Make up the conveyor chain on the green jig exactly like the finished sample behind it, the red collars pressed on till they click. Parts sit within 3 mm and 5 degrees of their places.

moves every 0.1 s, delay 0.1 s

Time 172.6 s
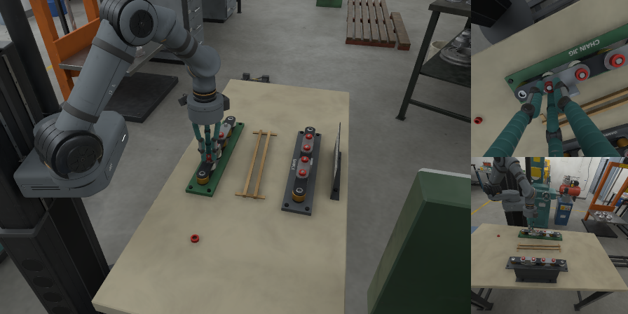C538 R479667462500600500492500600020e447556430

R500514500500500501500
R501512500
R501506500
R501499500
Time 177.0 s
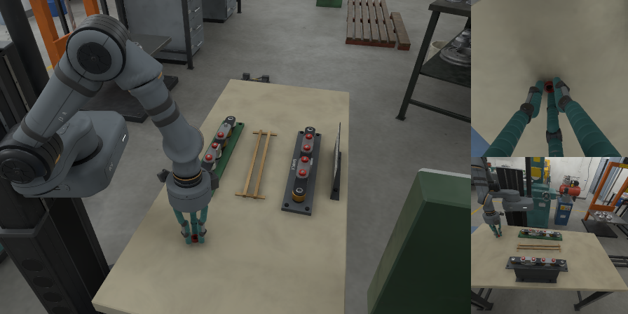C538 R473682396500600499492500600022e444557394

hold
hold
hold
R500493501
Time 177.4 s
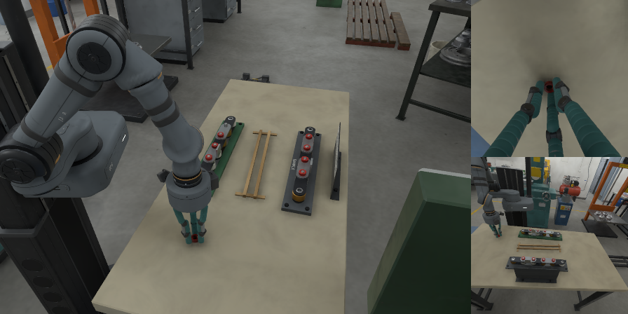C538 R473682396500600500492500600021e444557394

R501481504
R502471516
R505465532
R508467547
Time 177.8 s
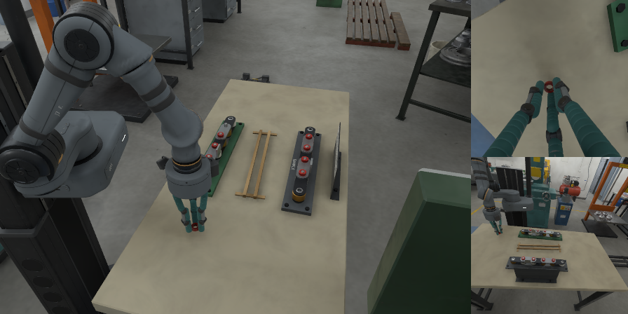C538 R474670403500600500493500600021e438550397

R509474556
R509482560
R510487562e507504528
R511490563e510506529
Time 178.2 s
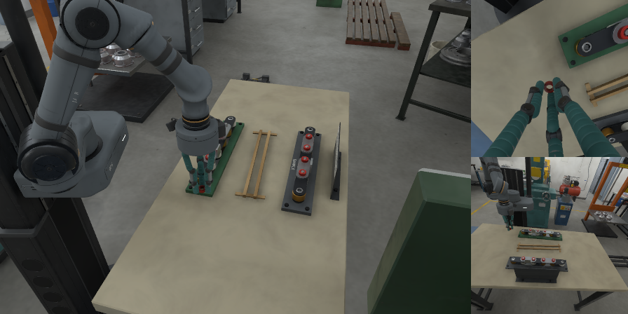C538 R478661425500600499492501600021e438547406

R510492562
R510494562
R510495562
R510496563
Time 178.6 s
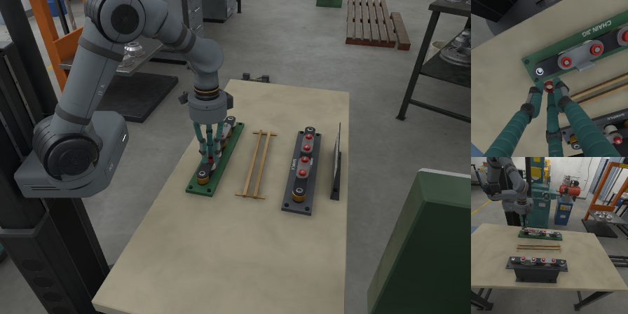C538 R483658456499600499493501600021e446551424

R510499562
R511502563
R511504563
R510506561
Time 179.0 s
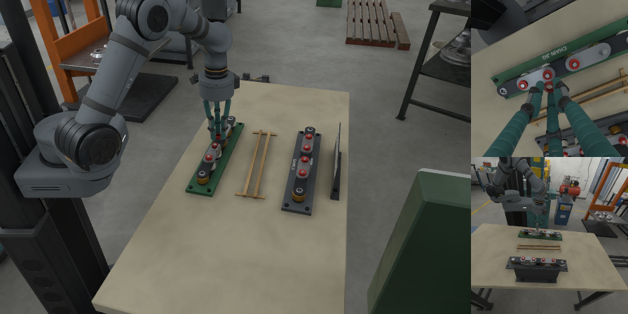C538 R487658480499600499493501600021e453556438

R510508561501501499500e515524543
R509508553
R507508537
R504506521
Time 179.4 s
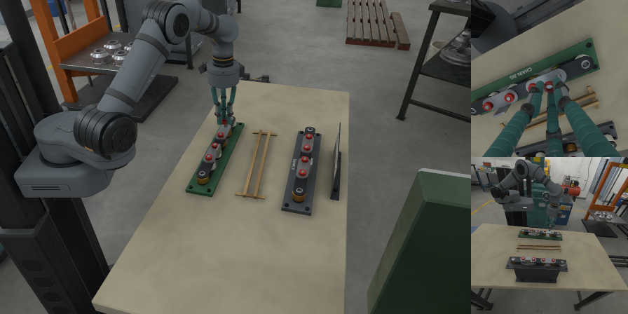C538 R491662506499600499494501600021e461567461

hold
R501500500
hold
hold
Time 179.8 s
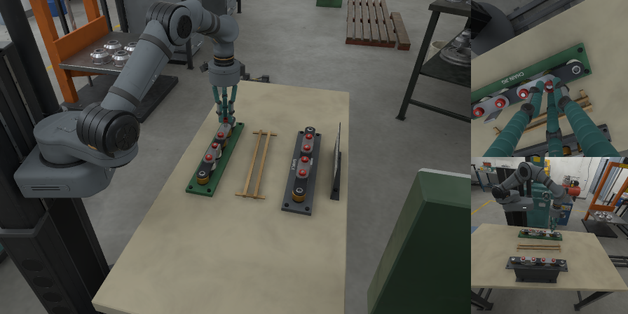C538 R491662508500600500494500600021e461568462

R501503499
R501506499
R501509499
R500509500
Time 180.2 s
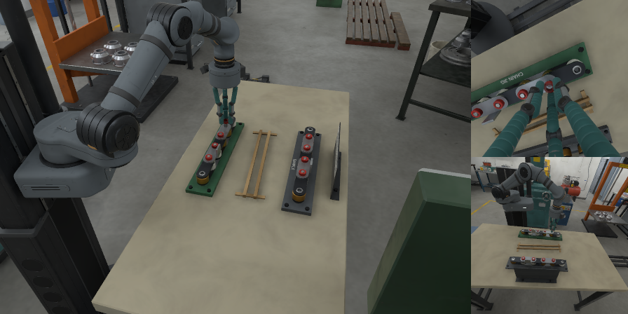C538 R492664508500600500493500600021e462569462

R500510500
R500511499
R500511500
R500512500
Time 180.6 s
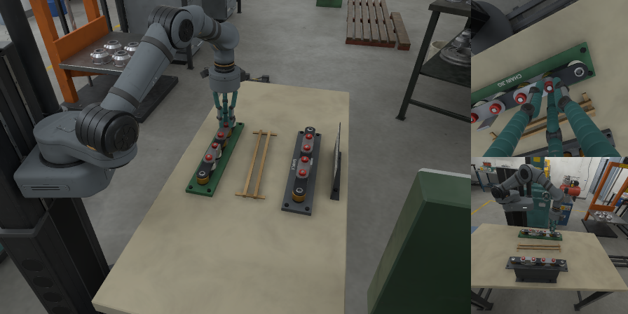C538 R492667508500600500494500600021e462570463

R500513500
R501512500
R501505500
R500499500
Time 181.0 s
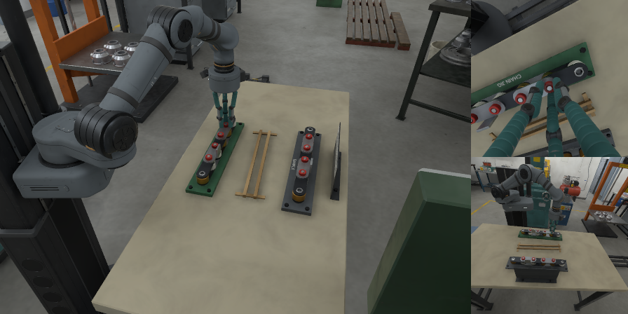C538 R492667508500600500494500600020e462571463

R500498500
R500497500
hold
hold
R500497500500500500540
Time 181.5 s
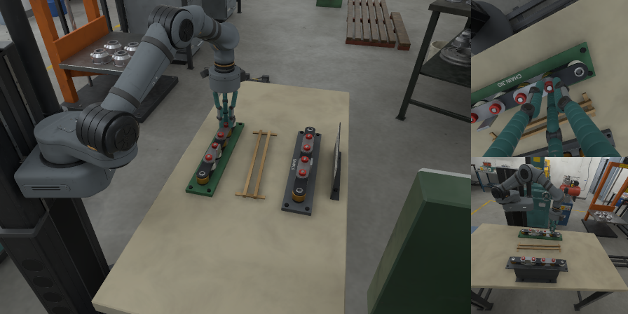C538 R492667508500600500494500600020e462570463

R500497500500500500540
R500498500500500500540
R500501500500500500540
R500501499500500500540
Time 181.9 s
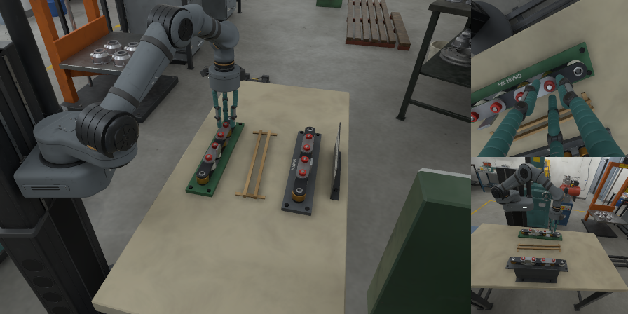C538 R492666508500600500494500600044e462570463

R500501499500500500536
hold
hold
hold
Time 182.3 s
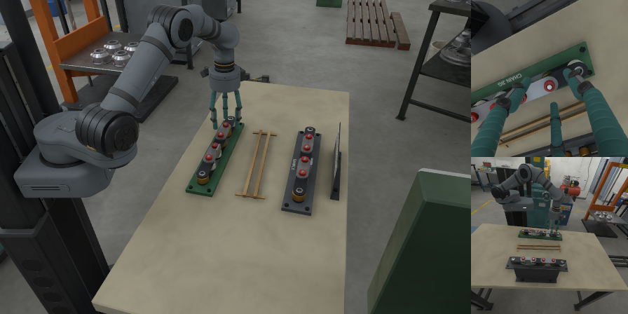C538 R492667508500600500494500600075e462570462

hold
R498493499
R496480497
R493465495
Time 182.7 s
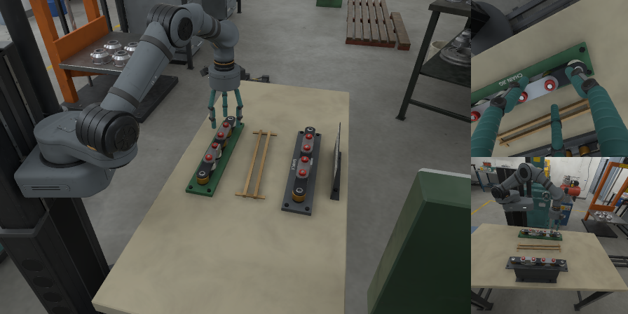C538 R491664508500600500494500600080e462569462

R490453492
R489447491
R488445490499500501500
R489451491
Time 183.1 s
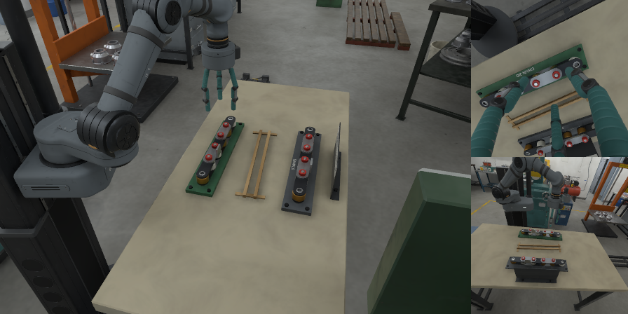C538 R487643504501600501494499600080e457558456

R492462493
R495477496
R498490498
hold
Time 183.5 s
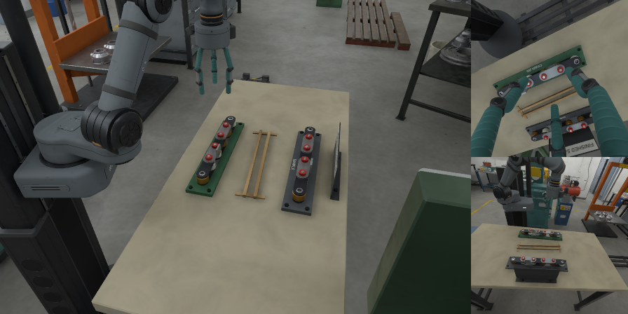C538 R484629502500600500494500600080e453551452

hold
hold
hold
hold
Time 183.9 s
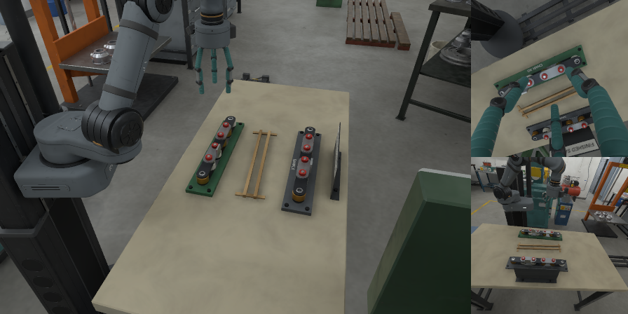C538 R484629502500600500494500600080e453551452

hold
hold
hold
hold
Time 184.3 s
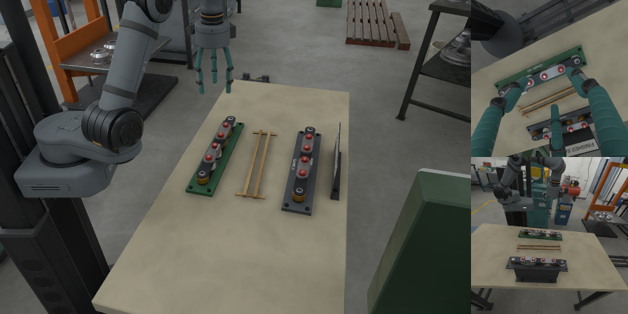C538 R484629502500600500494500600080e453551452

hold
hold
hold
hold
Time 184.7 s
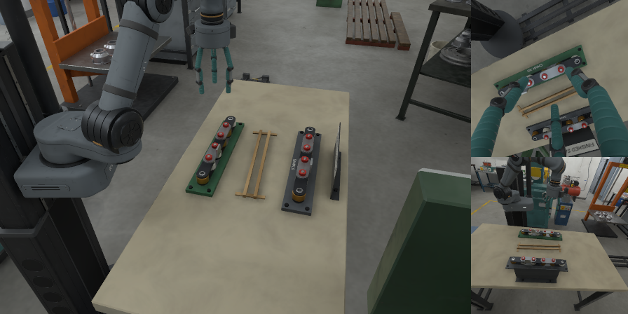C538 R484629502500600500494500600080e453551452

done
